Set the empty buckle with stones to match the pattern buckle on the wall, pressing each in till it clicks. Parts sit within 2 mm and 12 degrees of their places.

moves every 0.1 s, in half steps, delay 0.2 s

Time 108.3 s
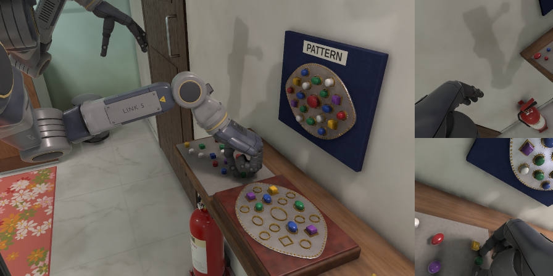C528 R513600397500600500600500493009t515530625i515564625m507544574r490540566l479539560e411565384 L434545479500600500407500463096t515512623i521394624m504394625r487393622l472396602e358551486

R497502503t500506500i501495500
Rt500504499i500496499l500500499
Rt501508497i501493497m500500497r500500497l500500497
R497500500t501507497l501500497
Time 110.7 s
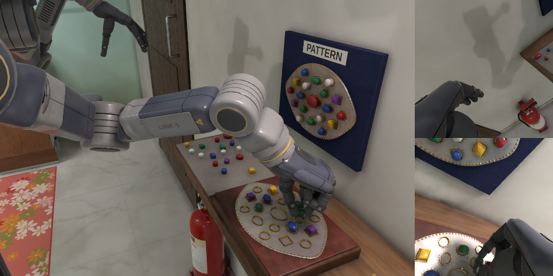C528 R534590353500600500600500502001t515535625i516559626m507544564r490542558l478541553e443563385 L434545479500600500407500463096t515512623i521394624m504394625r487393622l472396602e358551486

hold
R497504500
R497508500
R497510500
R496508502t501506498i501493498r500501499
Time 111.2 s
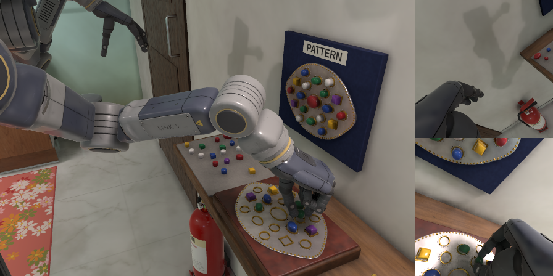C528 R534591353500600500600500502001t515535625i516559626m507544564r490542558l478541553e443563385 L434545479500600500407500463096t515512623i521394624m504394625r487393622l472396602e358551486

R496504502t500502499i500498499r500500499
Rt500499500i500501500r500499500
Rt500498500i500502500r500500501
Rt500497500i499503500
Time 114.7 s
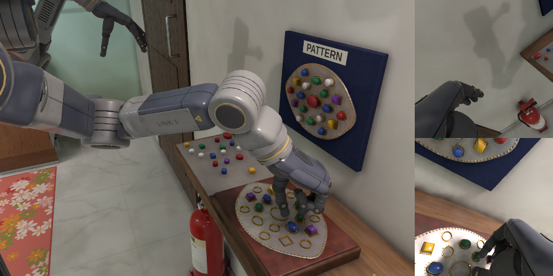C528 R531590352496600500600504502007t515529625i516559624m506543574r491540566l479539559e444562385 L433545479500600500407500464096t515512623i521394624m504394625r487393622l472396602e358551486

R489514503i498512504
R489496506t500501500
R491486519i499510501
R489480533499498501500i500504500
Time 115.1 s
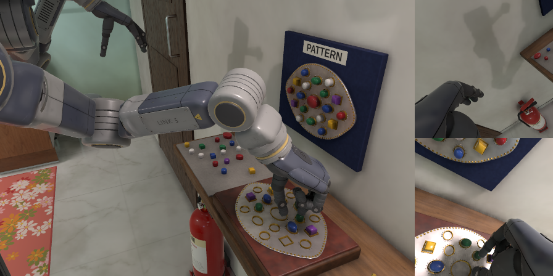C528 R530589352494600500600506502008t515529625i515562626m506543574r491540566l479539559e444561386 L433545479500600500407500463096t515512623i521394624m504394625r487393622l472396602e358551486

R482482553500494497500i500495498e474488514
R477490571501492496500i500493498
R476496586500492497500
R477500595500492497500i500497499
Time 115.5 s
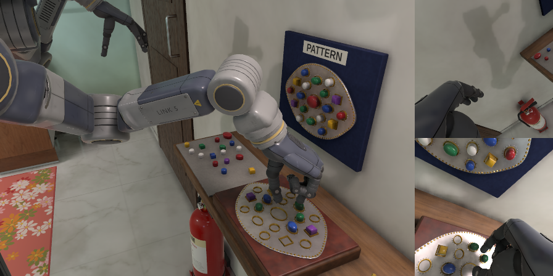C528 R528586360493600500600507504011t515530625i515569627m506544574r491540566l479539559e441559388 L434545479500600500407500463096t515512623i521394624m504394625r487393622l472396602e358551486

R476502599501494496500i500499500
R476504599501494496500e456496504
R475510593501492496500e462496504
R478518585501492496500e470502497
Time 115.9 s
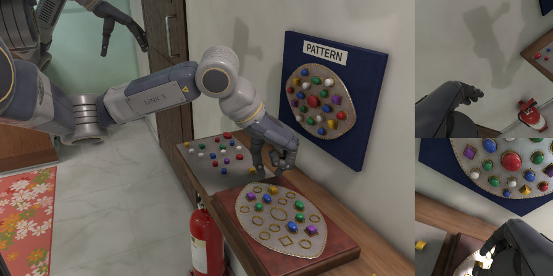C528 R524586380495600500599505510008t515530625i515563625m506544574r491540566l479539559e429560389 L434545479500600500407500463096t515512623i521394624m504394625r487393622l472396602e358551486

R482526565500492497500
R487532545500492497500
R490532523501494496500
R495526509501496496500
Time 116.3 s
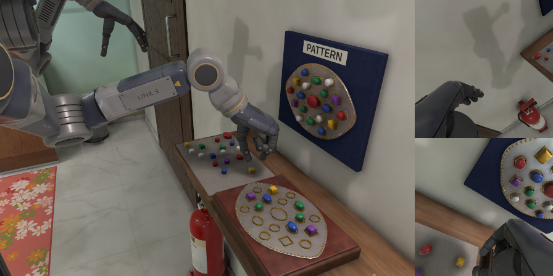C528 R520589397498600500599502515008t515530625i515564626m506544574r491540566l479539559e420561389 L434545479500600500407500463096t515512623i521394624m504394625r487393622l472396602e358551486

R497514500
R497504500500498500500
hold
hold
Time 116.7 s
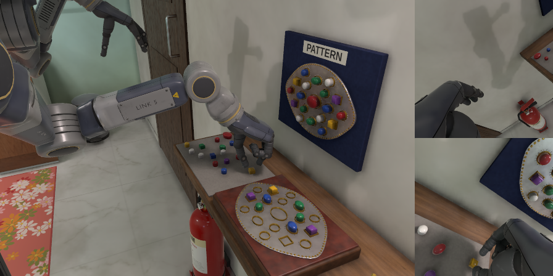C528 R519595401500600500598500519008t515530625i515563626m506544574r491540566l479539559e418564386 L434545479500600500407500464096t515512623i521394624m504394625r487393622l472396602e358551486

R497512500
R497522500
R497522500
R497516503
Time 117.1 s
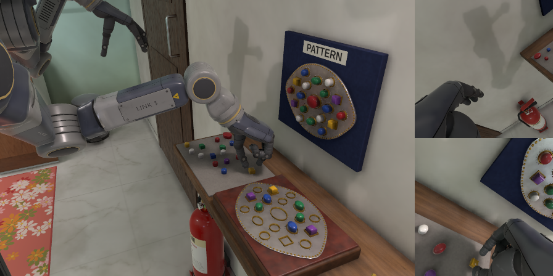C528 R519596401500600500598500520008t515530625i515563626m506544574r491540566l479539559e418565385 L434545479500600500407500463096t515512623i521394624m504394625r487393622l472396602e358551486

hold
hold
Rt501506500i501495500
Ri501494500
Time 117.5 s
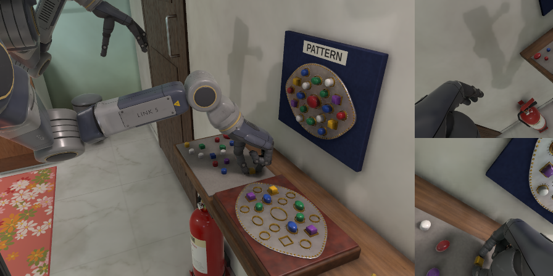C528 R519600401500600500598500520008t515530625i515563626m506544574r491540566l479539559e418566384 L434545479500600500407500463096t515512623i521394624m504394625r487393622l472396602e358551486

Rt501506500i501494500
Rt500504500i500497500
R497502500t500506498i500495498m500500499r500501499
Rt500509497i501491497m500500497r500500497l500501498
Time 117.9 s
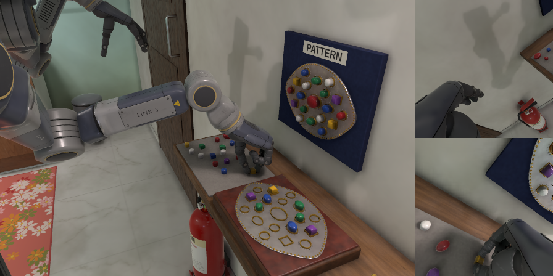C528 R519599401500600500598500520002t515534625i516560626m506544574r491540566l479539559e418566384 L434545479500600500407500463096t515512623i521394624m504394625r487393622l472396602e358551486

R497500500l501500497
R497490500t501510497i502490497m500500497r500500497l501500497
R497476497m500500497r500500497l501500498
R499462489500496500500m500500497l500500498e514482518
R500454476500494500500m500500497r499500497l500500498
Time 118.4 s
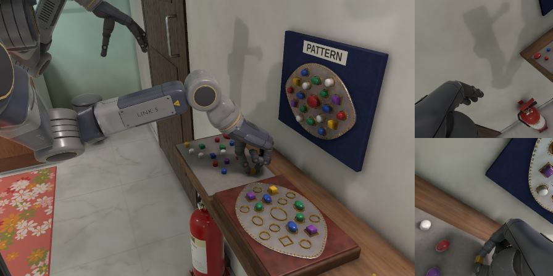C528 R519599401500600500598500520001t515536625i516559626m506544571r491540563l479539557e418566384 L434545479500600500407500463096t515512623i521394624m504394625r487393622l472396602e358551486

R503456452500494500500
R505464429500494500500m500500497r500501498l500501498
R505476413500494500500
R508486408500494500500e545502497
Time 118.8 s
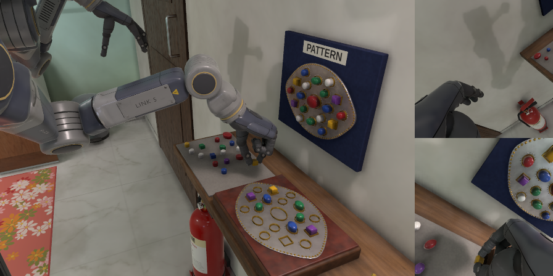C528 R520590395500600500597500523001t515536625i516559626m506544568r490540560l479539554e421563387 L434545479500600500407500464096t515512623i521394624m504394625r487393622l472396602e358551486

R507492405500494500500m500501498r499501499l500501499e551502497
R507494405500494500500e558504493
R507498405500494500500e563506487
R506500406500494500500r500501499e567504482
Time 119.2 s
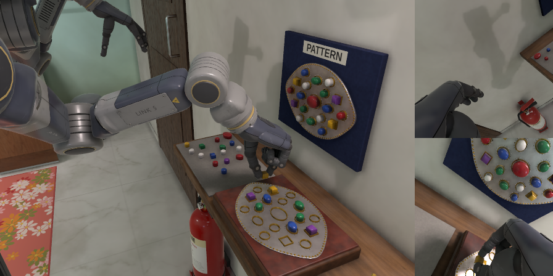C528 R522586374500600500596500527001t515536625i516559626m506544566r490541559l479540553e429564386 L434545479500600500407500464096t515512623i521394624m504394625r487393622l472396602e358551486

R505502410500496500500e567504479
R505504419500496500500e565504475
R505508432500494500500e557504476
R503512446500494500500
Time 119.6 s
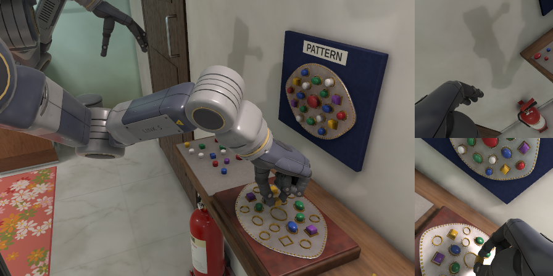C528 R524586354500600500595500531001t515536625i516559626m506545564r490542558l478541552e442566383 L434545479500600500407500463096t515512623i521394624m504394625r487393622l472396602e358551486

R501516466500496500500
R499516483499496499500
R497510495
hold
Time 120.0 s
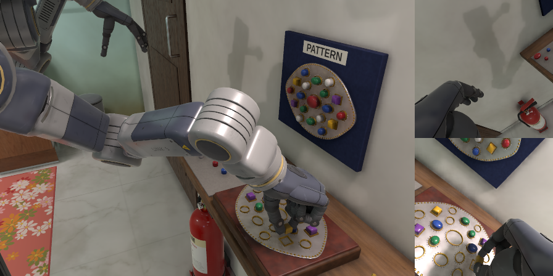C528 R525589341500600501594500535001t515536625i516559626m506545564r490542558l478541552e451567378 L434545479500600500407500463096t515512623i521394624m504394625r487393622l472396602e358551486

hold
hold
R499504501500502500500
R499510501
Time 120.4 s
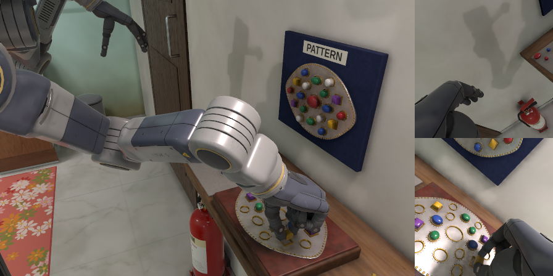C528 R525590340500600500593500536001t515536625i516559626m506545564r490542558l478541552e451568377 L434545479500600500407500463096t515512623i521394624m504394625r487393622l472396602e358551486

R496512502500502500500
R496508502t502507498i501493498
Rt500502499i500498499
Rt500499500i500501500
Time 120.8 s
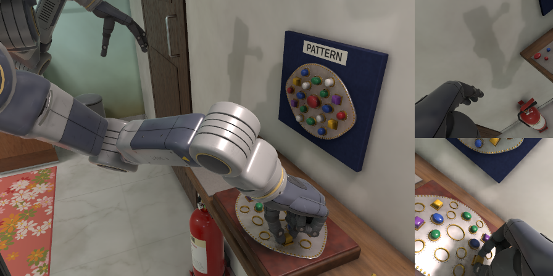C528 R525592340500600500594500535001t515535625i516559626m506545564r490542558l478541552e450569377 L434545479500600500407500463096t515512623i521394624m504394625r487393622l472396602e358551486

Rt500498500i500502500
Rt500497500i500503500
Rt500496500i500504500
Rm500500501
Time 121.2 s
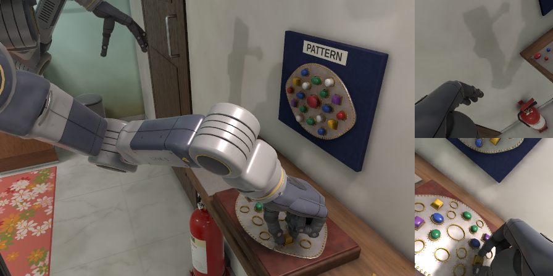C528 R525592340500600500594500535004t515533625i516561626m506545564r490542558l478541552e449569377 L434545479500600500407500463096t515512623i521394624m504394625r487393622l472396602e358551486

R497500500i499502500m500499505r500500503l500499502
Ri499500500m500500504r500500504l501497503
Rm500499507r500499503l500499505
Rr500500502
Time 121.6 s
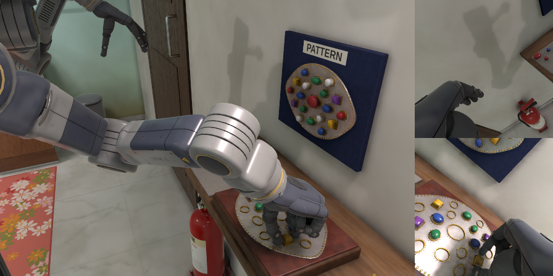C528 R525592340500600500594500535009t515530625i516564626m506545566r490542558l478541553e449569377 L434545479500600500407500463096t515512623i521394624m504394625r487393622l472396602e358551486

Rm500499504r500500502l500500503
Rm500500502r500500502
R497498503r500500502l501500502
R497488503m500500501r500500502
R494478500499500501500
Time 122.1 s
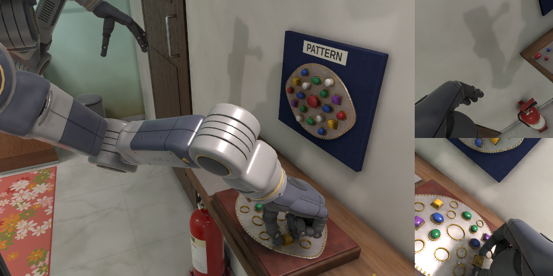C528 R525592340500600500594500535009t515530625i515564626m507543573r490542563l478539558e449569377 L434545479500600500407500463096t515512623i521394624m504394625r487393622l472396602e358551486

R487478496497502506500r500499501
R481482494495502512500r500499501
R483490495495500512500
R489498498498498509500r500499501
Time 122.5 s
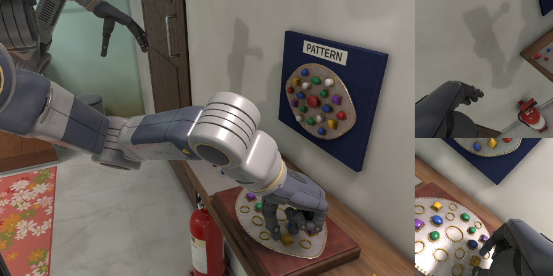C528 R524589340499600500594501535008t515530625i515564626m507543574r490542565l479539559e451568377 L434545479500600500407500463096t515512623i521394624m504394625r487393622l472396602e358551486

R493504499
R496508499
R497514500e496500502
R497518500
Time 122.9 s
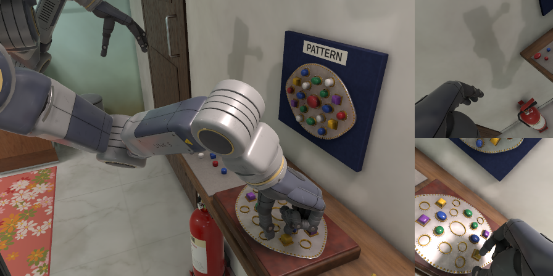C528 R521588339492600497593509535008t515530625i515564626m507543574r490540566l479539559e453567377 L434545479500600500407500463096t515512623i521394624m504394625r487393622l472396602e358551486

R496524499
R497530497
R496534496i499503501
R491538495i499505501
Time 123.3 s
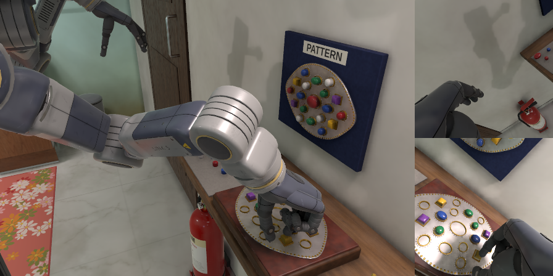C528 R522589340494600498593507535007t515530625i516561625m507543574r490540566l479539559e452567377 L433545479500600500407500463096t515512623i521394624m504394625r487393622l472396602e358551486

Ri498507502
Ri498509503
Ri498510504
Ri498511504
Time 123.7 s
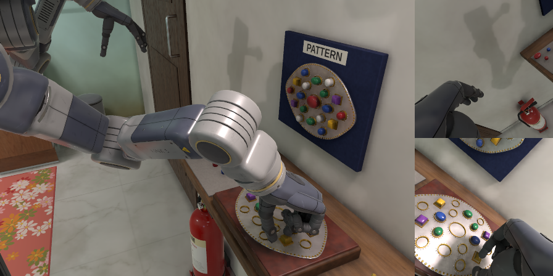C528 R523590340496600498594505535006t515530625i516558623m507543574r490540566l479539559e451567377 L433545479500600500407500463096t515512623i521394624m504394625r487393622l472396602e358551486

R490532493i498512504
R490512496i498513504
R490492499i497514504
R489486515499502504500i498513503
R488482535499506501500i499503500e480490520
R482482559499510499500i501494498e456490528
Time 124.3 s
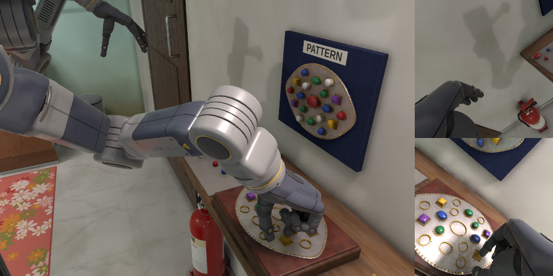C528 R522589339493600498593507535008t515530625i515562626m507543574r490540566l479539559e452567377 L434546479500600500407500464096t515512623i521394624m504394625r487393622l472396602e358551486

R479488575500512497500i501492498e436496529
R478494588500514497500e425498524
R477498598500514497500e420498520
R476498602500514497500e423496514
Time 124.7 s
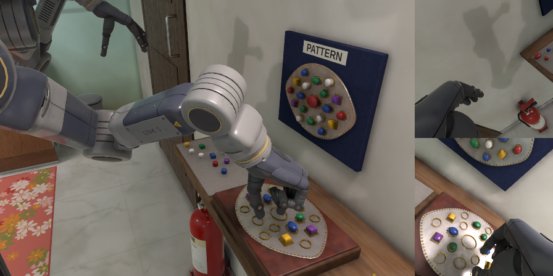C528 R519586351493600498596507529010t515530625i515566626m507543574r490540566l479539559e442566382 L434545479500600500407500464096t515512623i521394624m504394625r487393622l472396602e358551486

R474500601500514497500e430494510
R474500601500516497500e438490506
R476502602500516497500e448488504
R476502602501514499500
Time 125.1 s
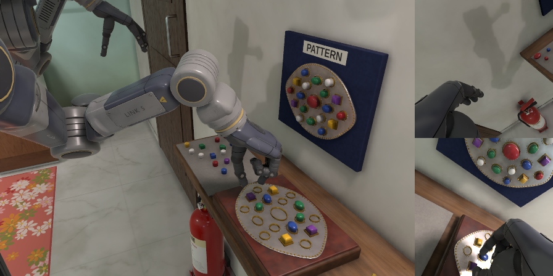C528 R514586373495600498598505518009t515530625i515564626m507543574r490540566l479539559e424565385 L434545479500600500407500463096t515512623i521394624m504394625r487393622l472396602e358551486

R473504602501514499500
R474506601500516497500
R476508599500516497500
R477512595501514496500e491482510
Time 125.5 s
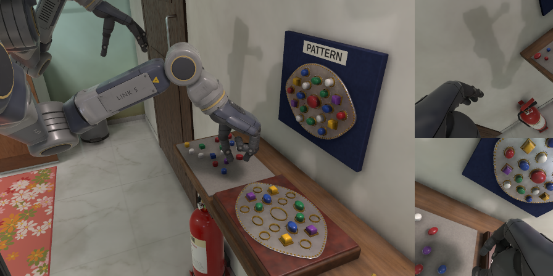C528 R510586392496600499600504508009t515530625i515564626m507543574r490540566l479539559e413563386 L434545479500600500407500463096t515512623i521394624m504394625r487393622l472396602e358551486

R478516588501514496500
R481522569501514499500
R487528550501514499500
R492528527500512497500
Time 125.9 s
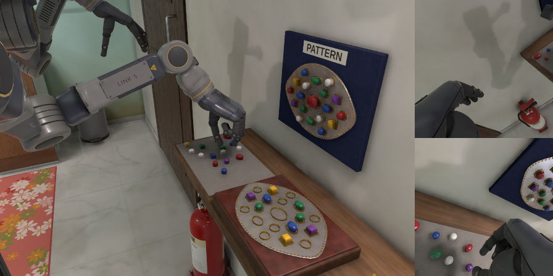C528 R505589416498600499600501495009t515530625i515564626m507543574r490540566l479539559e409560387 L434545479500600500407500463096t515512623i521394624m504394625r487393622l472396602e358551486

R495526512500510497500
R497514503501506499500
R497504500
hold
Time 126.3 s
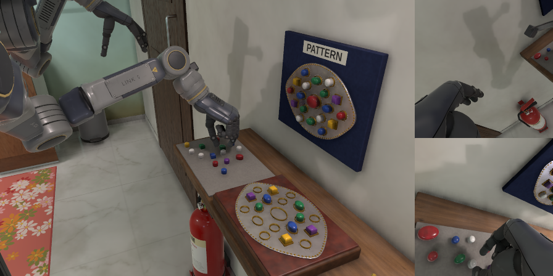C528 R503595423500600499599500486009t515530625i515564626m507543574r490540566l479539559e410561387 L434545479500600500407500464096t515512623i521394624m504394625r487393622l472396602e358551486

hold
R497512500
R497524500
R497524500
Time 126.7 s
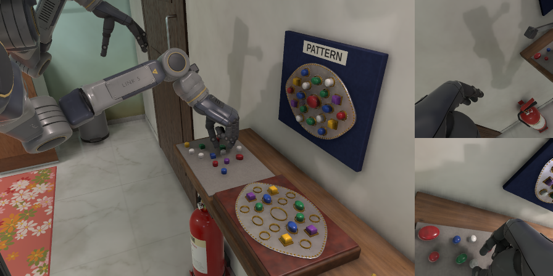C528 R503595423500600500599500485009t515530625i515564626m507543574r490540566l479539559e410561387 L434545479500600500407500464096t515512623i521394624m504394625r487393622l472396602e358551486

R497516500
hold
hold
Rt500505500i501495500
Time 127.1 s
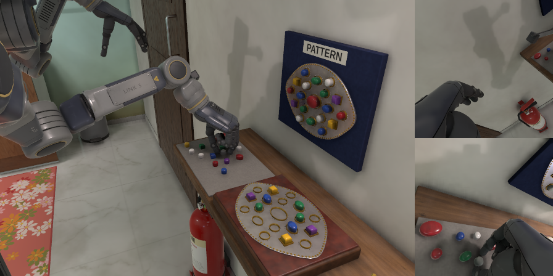C528 R503600423500600500599500485009t515530625i515564626m507543574r490540566l479539559e410563385 L434545479500600500407500463096t515512623i521394624m504394625r487393622l472396602e358551486

Rt500506500i501494500
Rt500507500i501494500
Rt500503499i500497499
Rt501507498i501493498m500500499r500500498l500500499
Rt501508497i501491497m500500497r500500497l500500497
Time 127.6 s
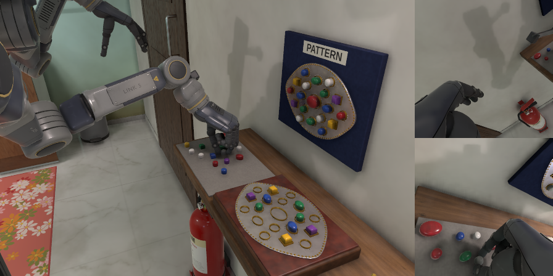C528 R503599423500600500599500485003t515534625i516560626m507543574r490540566l479539559e410563385 L434545479500600500407500463096t515512623i521394624m504394625r487393622l472396602e358551486

hold
R497490500500496500500m500500497r500500497
R499476499500490500500m500500497r500500497l501501498
R504460490500482500500m500500497l501501498e501486511
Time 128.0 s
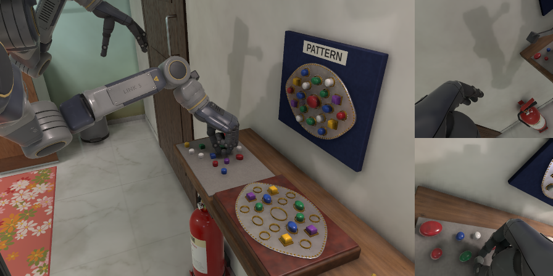C528 R503600423500600500599500485001t515535624i516559626m507544572r490540564l479539558e410563385 L434545479500600500407500463096t515512623i521394624m504394625r487393622l472396602e358551486

R509454475500476500500m500500497r500500497l501501498
R519458452500472500500m500500497l500500498
R530466430500472500500
R535476416500472500500m500500497r500501498l500501498
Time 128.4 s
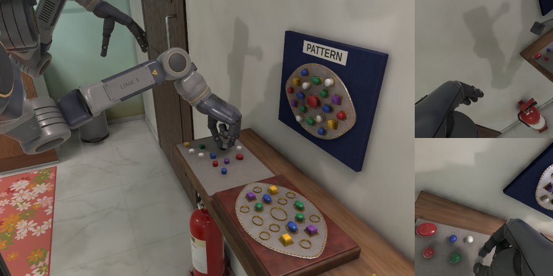C528 R504593421500600500600500495001t515535624i516559626m507544569r490540561l479540555e409561386 L434545479500600500407500464096t515512623i521394624m504394625r487393622l472396602e358551486

R536486412500472500500e540506503
R539490411500470500500e551506503
R539494409499470499500m500501499r499502499e564508501
R539498409499472499500e574508499
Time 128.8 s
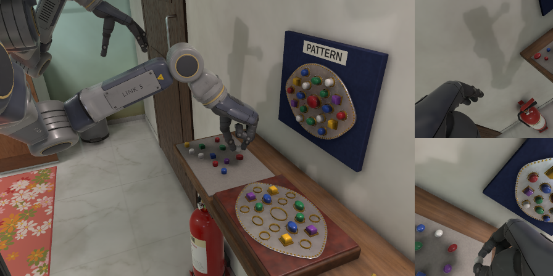C528 R512586403500600500598500519001t515535624i516559626m507544565r490541558l479541552e414563386 L434545479500600500407500464096t515512623i521394624m504394625r487393622l472396602e358551486

R537502410500472500500e583504497
R536502414500470500500e587502489
R532506422500470500500e587502484
R526508435500472500500e580502480
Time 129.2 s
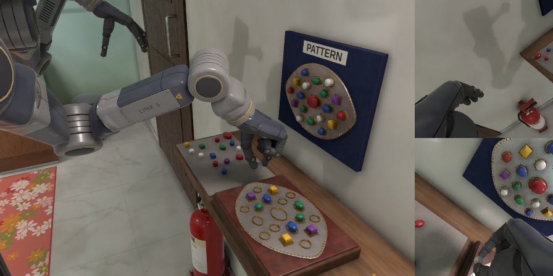C528 R521586383500600500592500540002t515535624i516559626m507545564r490542557l479541552e429565386 L434545479500600500407500464096t515512623i521394624m504394625r487393622l472396602e358551486

R521510449501472499500e568500478
R512514468500476497500e547502480
R503518484499482499500
R500510494500490500500
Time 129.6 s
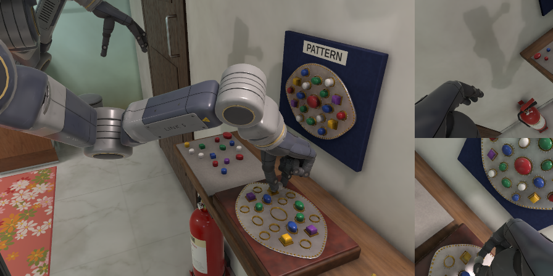C528 R528588368500600501580500559002t515535624i516559626m507545564r490542557l479541552e446565382 L434545479500600500407500464096t515512623i521394624m504394625r487393622l472396602e358551486

hold
hold
R496500502
hold
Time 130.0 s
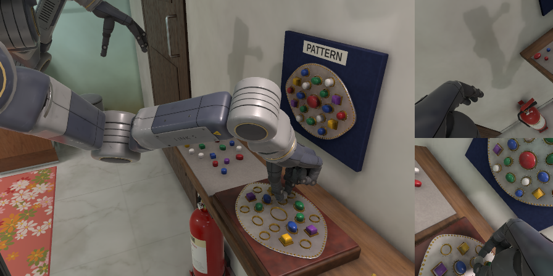C528 R529590365500600501575500566002t515535624i516559626m507545564r490542557l479541552e449566380 L434545479500600500407500463096t515512623i521394624m504394625r487393622l472396602e358551486

R497504500
R497510500
R497510500
R497508500497500500500t500506498i501494498
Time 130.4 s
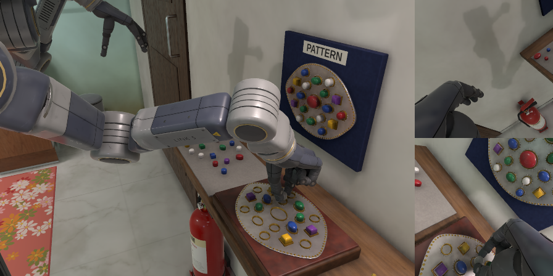C528 R529591365500600501575499566002t515535624i516559626m507545564r490542557l479541552e449566380 L434545479500600500407500463096t515512623i521394624m504394625r487393622l472396602e358551486

Rt500502500i500498500
R496502502500500500500t500499500i500501500
Rt500498500i500502500
Rt500497500i499503500
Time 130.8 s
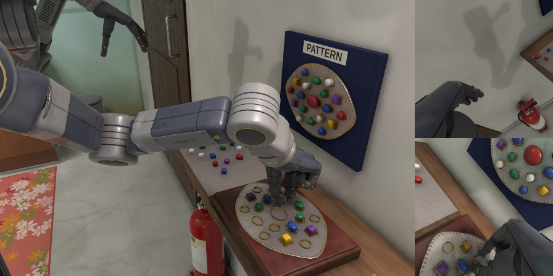C528 R529592365500600500575500566003t515534625i516560626m507545564r490542557l479541552e448567379 L434545479500600500407500463096t515512623i521394624m504394625r487393622l472396602e358551486

Rt500497500i499504500
hold
hold
Ri499504500
